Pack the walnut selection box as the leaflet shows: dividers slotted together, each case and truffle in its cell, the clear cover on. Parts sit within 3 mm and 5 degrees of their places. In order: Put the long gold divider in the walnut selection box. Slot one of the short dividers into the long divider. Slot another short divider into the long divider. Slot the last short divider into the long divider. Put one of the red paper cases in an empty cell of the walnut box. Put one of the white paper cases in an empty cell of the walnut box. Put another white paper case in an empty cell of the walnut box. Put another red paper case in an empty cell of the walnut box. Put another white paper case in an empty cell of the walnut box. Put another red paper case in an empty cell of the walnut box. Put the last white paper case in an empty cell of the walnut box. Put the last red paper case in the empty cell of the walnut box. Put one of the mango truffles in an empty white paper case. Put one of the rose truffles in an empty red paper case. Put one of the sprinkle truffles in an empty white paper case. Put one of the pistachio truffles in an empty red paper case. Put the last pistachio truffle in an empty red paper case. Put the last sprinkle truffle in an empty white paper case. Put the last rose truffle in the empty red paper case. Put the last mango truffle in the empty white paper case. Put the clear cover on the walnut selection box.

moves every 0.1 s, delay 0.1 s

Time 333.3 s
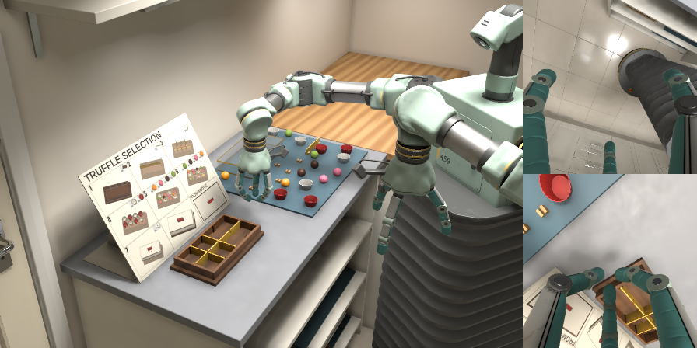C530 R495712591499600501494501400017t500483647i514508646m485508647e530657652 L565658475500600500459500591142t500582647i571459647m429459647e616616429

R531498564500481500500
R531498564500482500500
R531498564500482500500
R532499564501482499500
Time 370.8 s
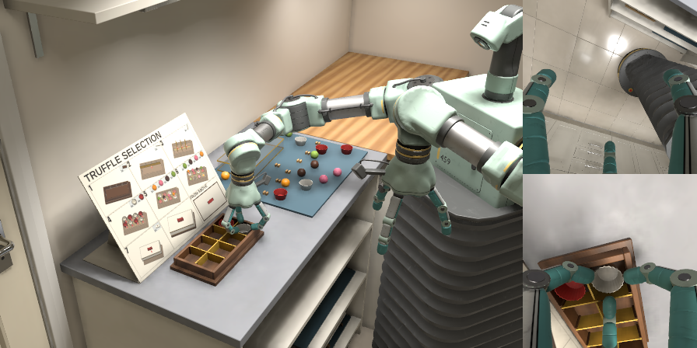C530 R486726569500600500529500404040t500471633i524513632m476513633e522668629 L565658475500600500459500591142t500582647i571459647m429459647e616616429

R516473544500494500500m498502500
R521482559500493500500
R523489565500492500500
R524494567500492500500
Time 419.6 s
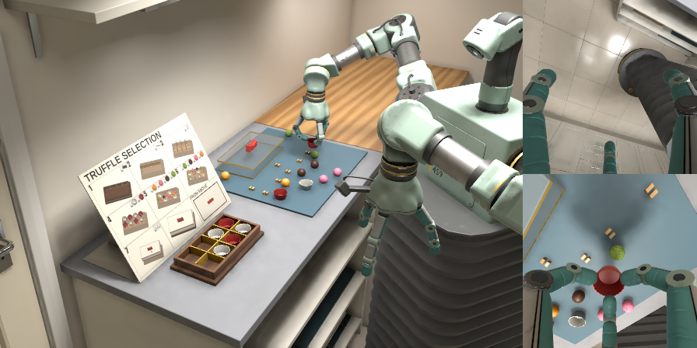C530 R540714676500600500597500476032t500474632i520511632m479512632e603624678 L556657459500600500459500591142t500582647i571459647m429459647e606616413

R485489475500503500500
R475488459500505500500
R468491447500506500500
R463495440500507500500e454518502
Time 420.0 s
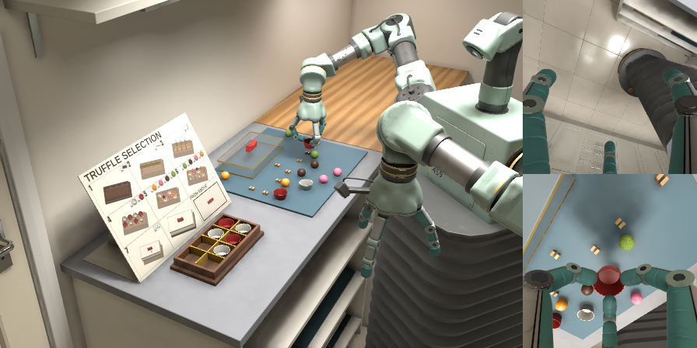C530 R536712669500600500596500473032t500474632i520511632m479512632e599623678 L556658459500600500459500591142t500582647i571459647m429459647e606616412

R461497437500507500500
R461498437500507500500
R462498437500507500500
R462498437500508501500
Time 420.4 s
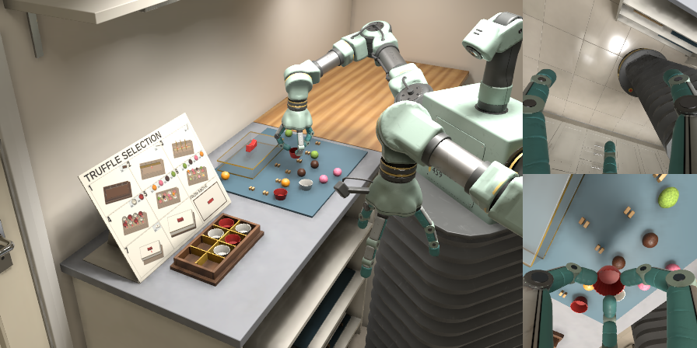C530 R523711649501600500594500466032t500474632i520511632m479512632e583630678 L556658459500600500459500591142t500582647i571459647m429459647e606616412

R462498437499508501500
R462499437499508501500t500503498i498498499m503496498
R461499437499507500500
R461500437500507500500
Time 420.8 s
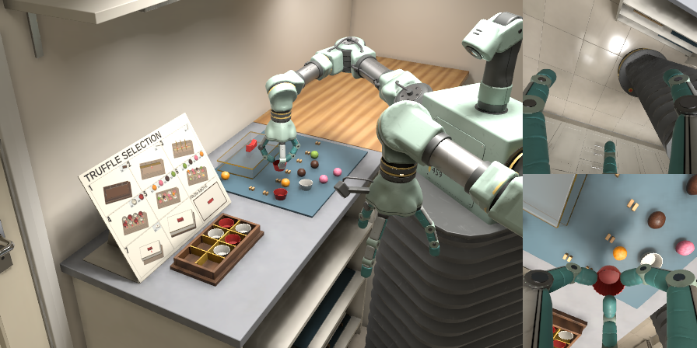C530 R510711628500600500591500458032t500474632i520511632m479512632e563641674 L556658459500600500459500591142t500582647i571459647m429459647e606616412

R461499437500507500500
R462500437500507500500e439535452
R462499437500507501500e443526449
R462500437501507501500
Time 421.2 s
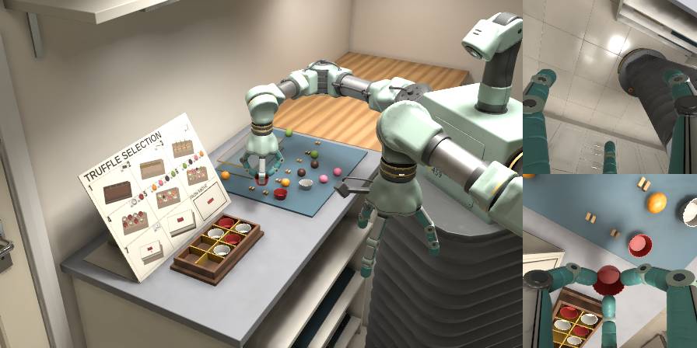C530 R497711608501600500587499450032t500474632i521511632m479511632e542655661 L556658459500600500459500591142t500582647i571459647m429459647e606616412

R461500437501507501500
R461500437500508500500
R461500437500508500500
R462500437500507501500
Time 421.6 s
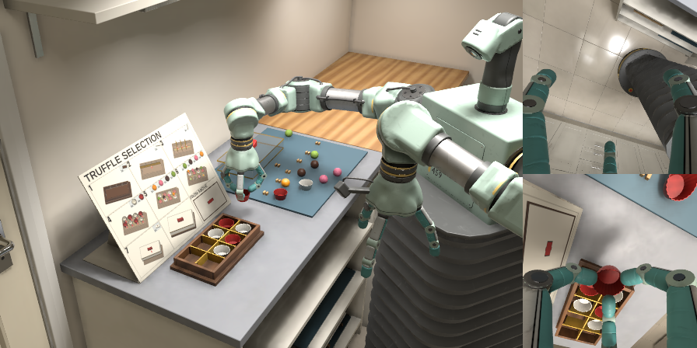C530 R483712587501600500582500443032t500474632i521511632m479511632e526661643 L556658459500600500459500591142t500582647i571459647m429459647e606616412

R462501437500507501500
R463502439500507501500
R464504441500507501500e476497429
R469508450500506501500e483497437
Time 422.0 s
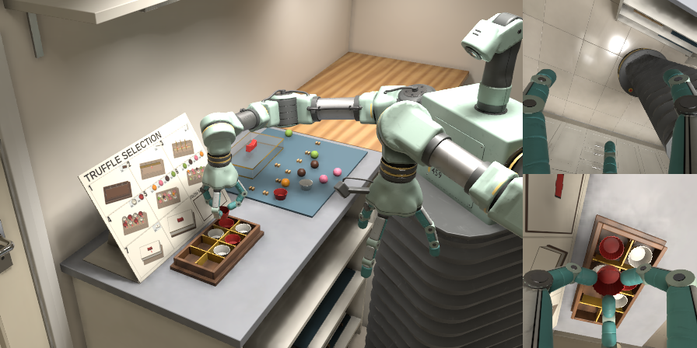C530 R470713566501600500577499436032t500474632i521511632m479511632e514662621 L556658459500600500459500591142t500582647i571459647m429459647e606616412

R476510461500505501500
R486508476t500503499i498497499m504498498
R494504489
hold
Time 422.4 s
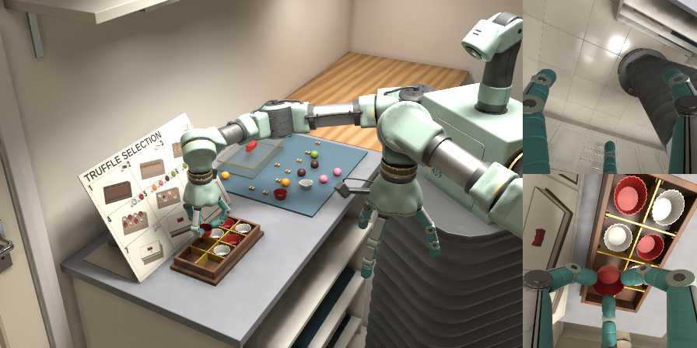C530 R461716552501600501573500432032t500474632i521511632m479511632e509661603 L556658458500600500459500591142t500582647i571459647m429459647e606616412

hold
hold
hold
hold
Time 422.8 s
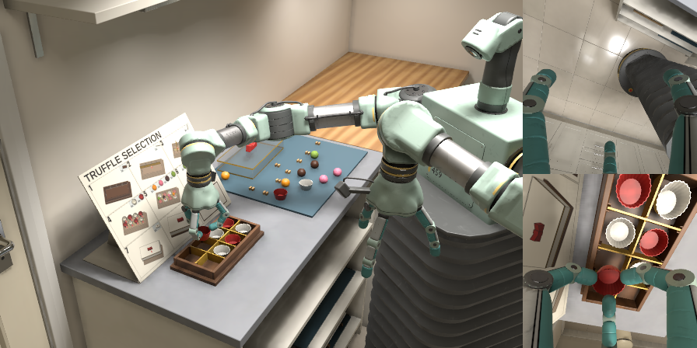C530 R461716551500600500573500431032t500474632i521510633m479511632e509662602 L556658459500600500459500591142t500582647i571459647m429459647e606616412

hold
hold
R501499501
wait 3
R503506501
R504514501500501501500
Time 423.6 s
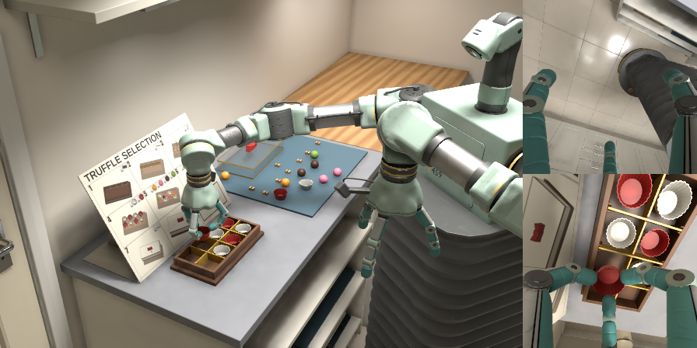C530 R460716551500600500573500431032t500474632i521510633m479511632e509662602 L556658459500600500459500591142t500582647i571459647m429459647e606616412

R504520502
R503520501
R501516501
R501513500
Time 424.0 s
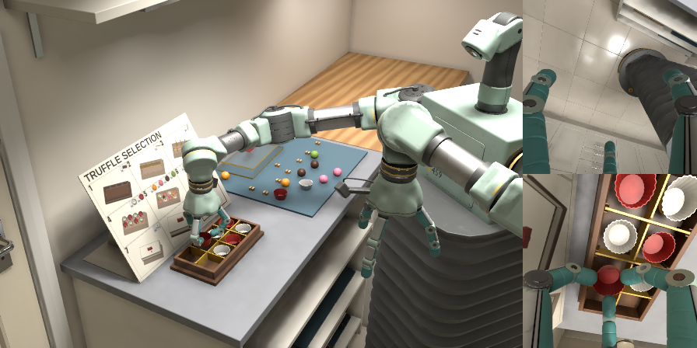C530 R461722551500600500572500431032t500474632i521510633m479511632e510665603 L556658459500600500459500591142t500582647i571459647m429459647e606616412

Ri497497498
hold
hold
R502499501
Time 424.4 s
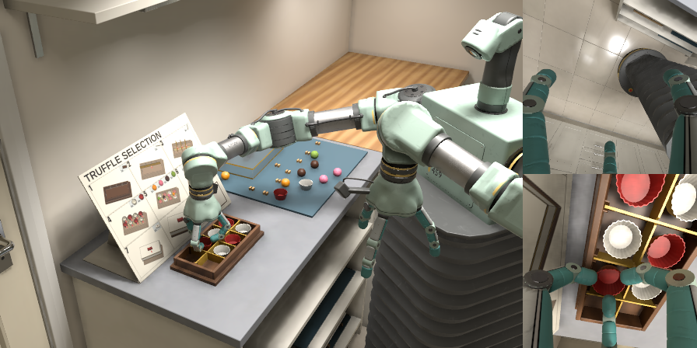C530 R461726551500600500572501431032t500474632i521510632m479511632e511667602 L556658459500600500459500591142t500582647i571459647m429459647e606616412

hold
hold
R501500500
Rt500502499i497498498m502499498
R501500500t500501500i499499500m501500500
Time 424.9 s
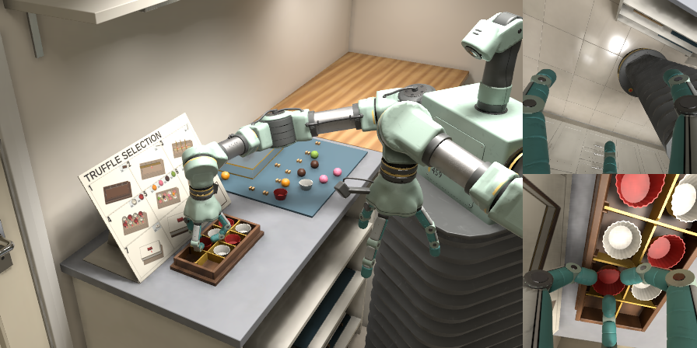C530 R461726551499600500572501431032t500474632i521510632m479511632e511667602 L556658459500600500459500591142t500582647i571459647m429459647e606616412

Rt500499500i501500500m499500500
Rt500497500i502501500m498501500
Ri503502500m497501500
Rt500497500
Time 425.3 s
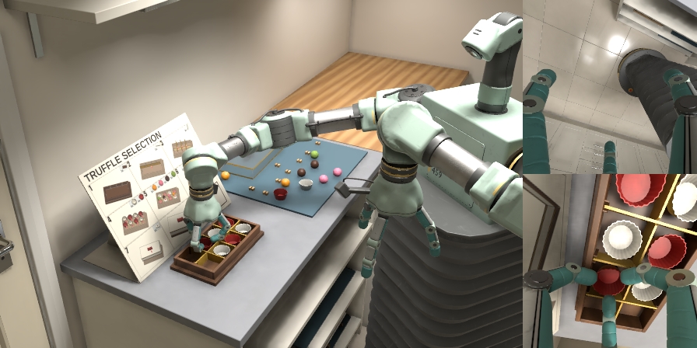C530 R461726551499600500572501431034t500474632i522511633m478511632e511668602 L556658459500600500459500591142t500582647i571459647m429459647e606616412

Rm499501500
hold
hold
Rt500499501
hold
Rt500499501
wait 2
R503486503t500499501
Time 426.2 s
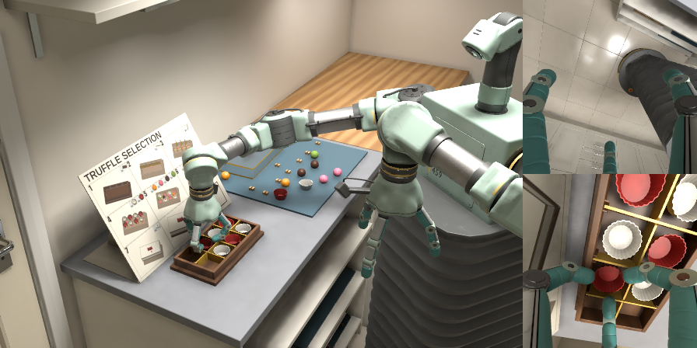C530 R461726551499600500572501431039t500471632i524512633m476512632e511668602 L556658459500600500459500591142t500582647i571459647m429459647e606616412

R507474507t500496501i503502500m497502500
R518468519499501500500t500497500
R531473533500502500500t500499500i502503500m497502501 L502498501
R541482544500503499500m499502501
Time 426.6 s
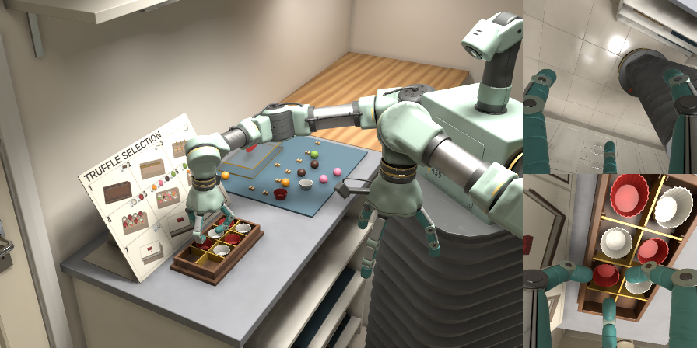C530 R464719554499600500572501430045t500468633i527514633m474514632e511664606 L556658458500600500459500591142t500582647i571459647m429459647e606616412

R545489550500503499500
R547493551500503499500
R547495551500503500500
R547496551500503499500
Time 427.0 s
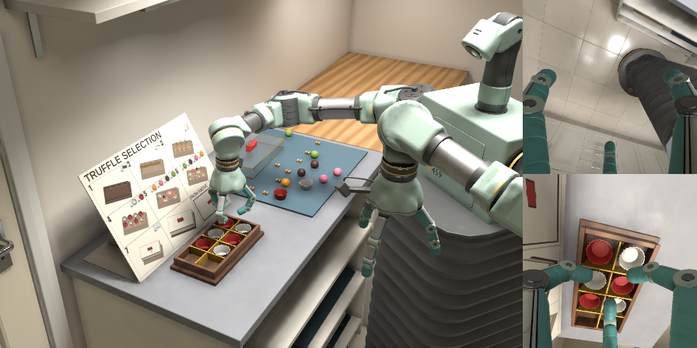C530 R478716571499600500569501428046t500468633i527515633m474515633e517663626 L556657459500600500459500591142t500582647i571459647m429459647e606616412

R547497551500503499500
R547497551500503499500
R547497551500503499500
R547497551500504500500
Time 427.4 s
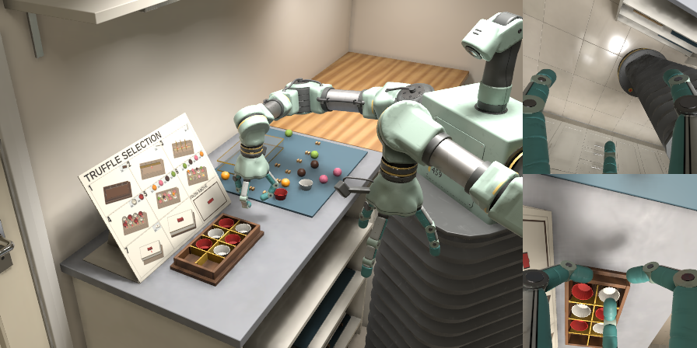C530 R493715587499600500567500426046t500468633i527515633m474515633e528662646 L556658459500600500459500591142t500582647i571459647m429459647e606616412

R547498551
R547498550500503500500
R547498550500503499500
R547499550500503499500
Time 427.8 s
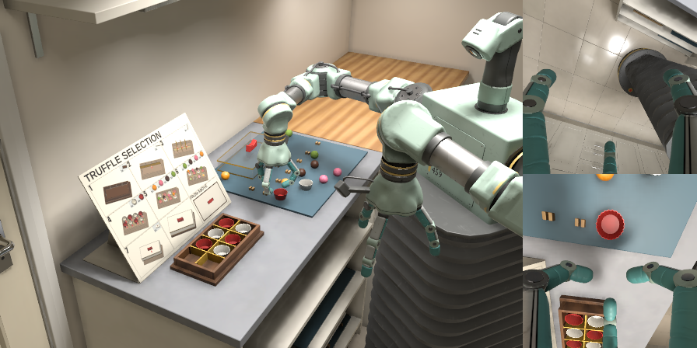C530 R508715605499600500564500423046t500468633i527515633m474515633e544655663 L556657459500600500459500591142t500582647i571459647m429459647e606616412

R547499550500503499500
R547501549500503500500
R544502546500503500500
R538506539500503500500
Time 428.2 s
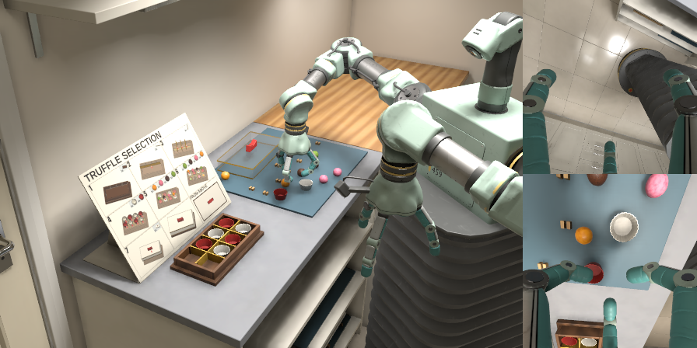C530 R523715621499600500561500421046t500468633i527515633m474515633e563640674 L556657459500600500459500591142t500582647i571459647m429459647e606616412

R530509531
R519508519
R509504509500501500500
hold
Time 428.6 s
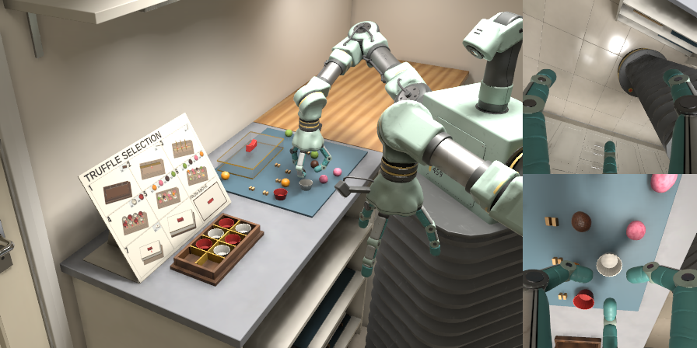C530 R532718631499600500560500420046t500468633i527516633m474515633e577629677 L556657459500600500459500591142t500582647i571459647m429459647e606616412

hold
hold
hold
R502510500501496500500
R502522501501492499500
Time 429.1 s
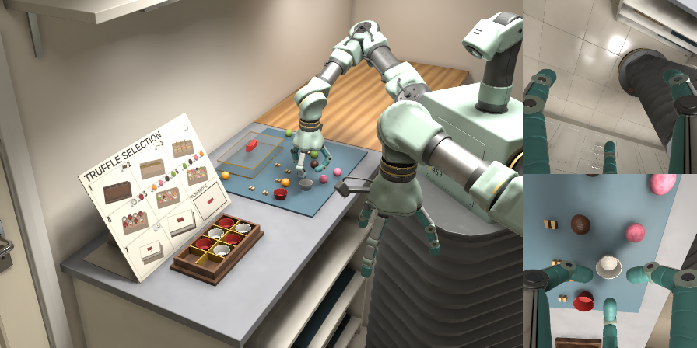C530 R532718631499600500559500419046t500468633i527516633m474515633e577628677 L556658459500600500459500591142t500582647i571459647m429459647e606616412

R501528500501491499500
R501526500
R501516499
hold
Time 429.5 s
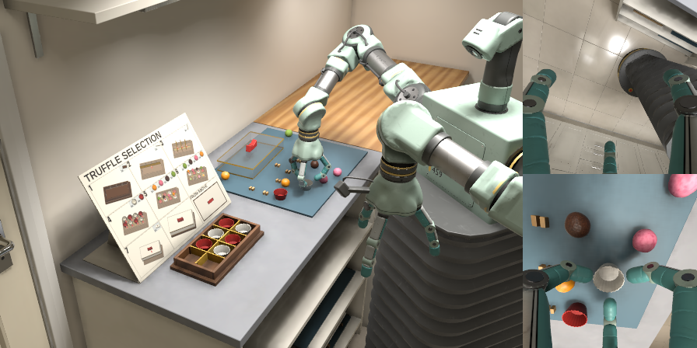C530 R532727632500600500566500425046t500468633i527516633m474515633e573631676 L556658459500600500459500591142t500582647i571459647m429459647e606616412

R502501500
Rt500503500i496498500m504498500
Rt500504500i495497500m504497500
Rm504497500
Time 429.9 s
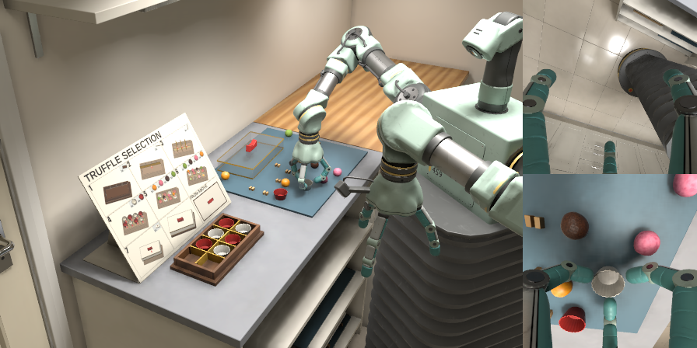C530 R533728632500600501566500425042t500470633i525515633m475515633e572632676 L556657459500600500459500591142t500582647i571459647m429459647e606616412

Rt500506500i495497500m504497500
Ri495497500m505498500
Rt500500499m501500500
R501499499t500500498i498499498m502498498
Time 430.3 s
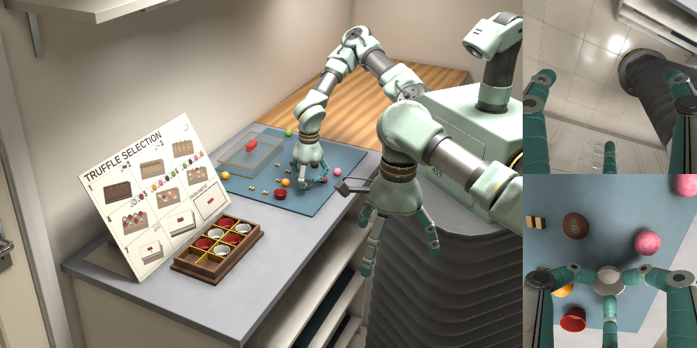C530 R533728632500600501566500425033t500474634i520512633m479513633e572632676 L556657459500600500459500591142t500582647i571459647m429459647e606616412

Rt500502498i496498497m505497497
Rm504498498
Ri497499499m503498499
Rt500502499
hold
Rt500503499i496498498m504498498
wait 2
R501492500
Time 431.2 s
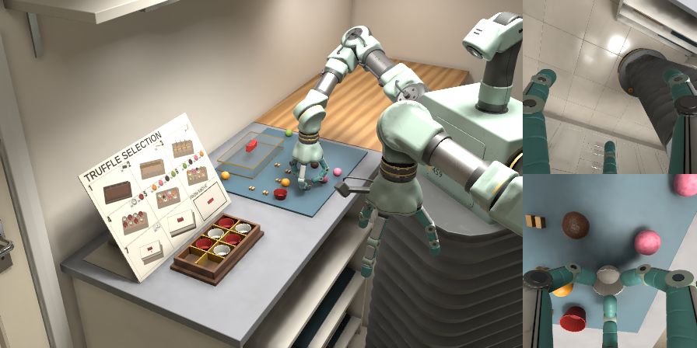C530 R532728632500600501566500425032t500474632i520511632m479512632e572632676 L556658459500600500459500591142t500582647i571459647m429459647e606616412

R501485500
R501474500e511494502
R502468499
R502474499
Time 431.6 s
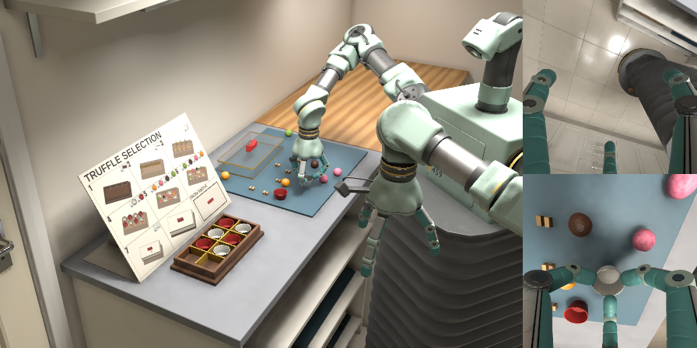C530 R532723632500600501566500425032t500474632i520511632m479512632e574631677 L556658459500600500459500591142t500582647i571459647m429459647e606616412

hold
hold
hold
R501498500
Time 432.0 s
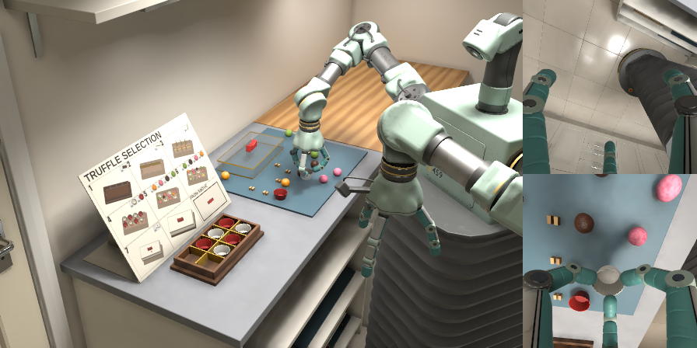C530 R533718632500600501566500425032t500474632i520511632m479512632e577629677 L556657459500600500459500591142t500582647i571459647m429459647e606616413

hold
hold
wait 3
R493493490500501500500
R484488479500503500500
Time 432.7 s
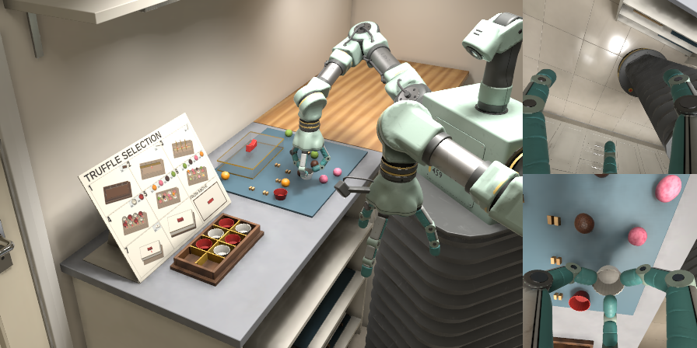C530 R533718632500600501566500425032t500474632i520511632m479512632e577629677 L556657459500600500459500591142t500582647i571459647m429459647e606616413

R472487465500505500500
R464489455500506500500
R460492449500506500500
R458494447500507500500
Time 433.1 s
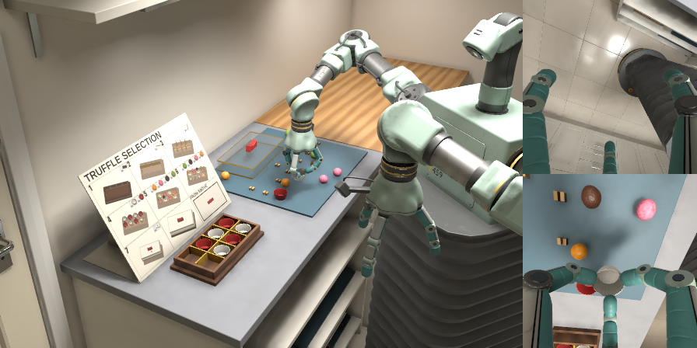C530 R525715623500600501563500422032t500474632i520511632m479512632e567636675 L556657459500600500459500591142t500582647i571459647m429459647e606616413

R457495447500507501500
R457496446500507501500t500503498m504497498e440546459
R457496446500507501500e443539454
R457496446500507500500
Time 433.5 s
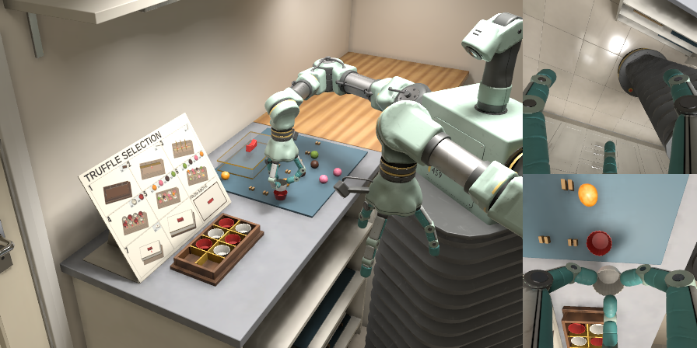C530 R510714605500600500556500417032t500474632i520511632m479512632e547654665 L556658459500600500459500591142t500582647i571459647m429459647e606616413

R457496446500507500500
R457497446500507500500
R457497447500507501500
R457497447500507501500
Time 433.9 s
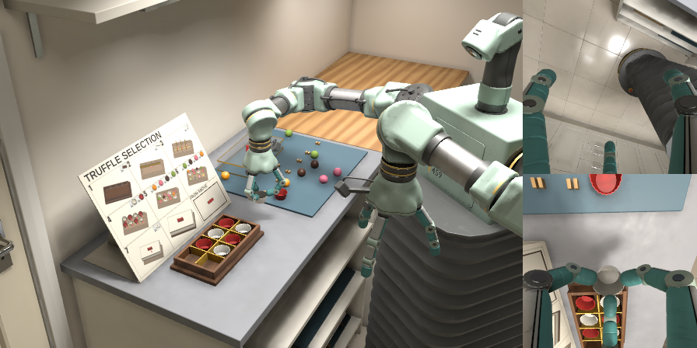C530 R495713587501600500549500413032t500474632i520511632m479512632e530663648 L556658459500600500459500591142t500582647i571459647m429459647e606616413

R457497447500507501500
R457498447500507501500
R457499447500507501500e471494437
R457499447500507501500e475490436
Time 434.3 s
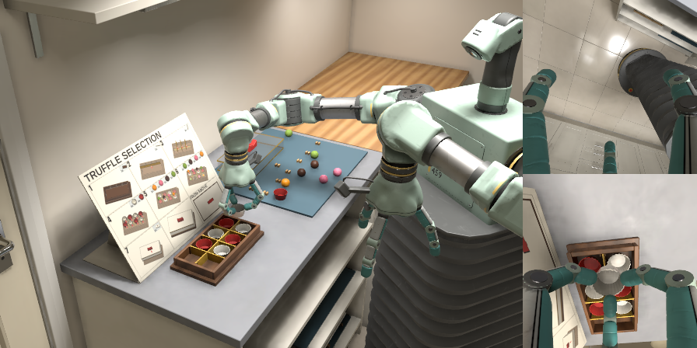C530 R481713570501600500542500409032t500474632i520511632m479512632e518665628 L556658459500600500459500591142t500582647i571459647m429459647e606616412

R457499447500507501500e478485433
R457500448500507501500
R458505450500507501500
R461511454500506501500
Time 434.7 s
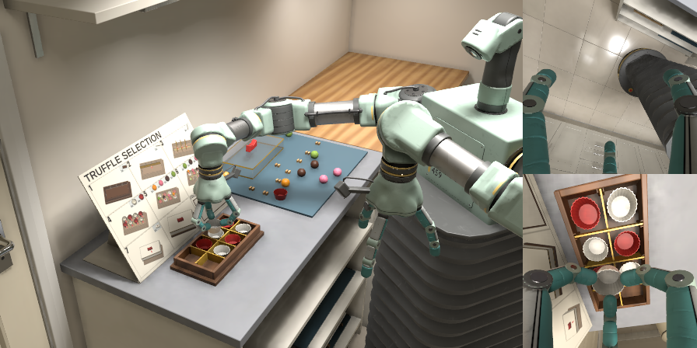C530 R466713552501600500535500406032t500474632i520511632m479512632e510661607 L556658459500600500459500591142t500582647i571459647m429459647e606616412

R473521466500505501500
R485527481e502506460
R495529493
R499524500
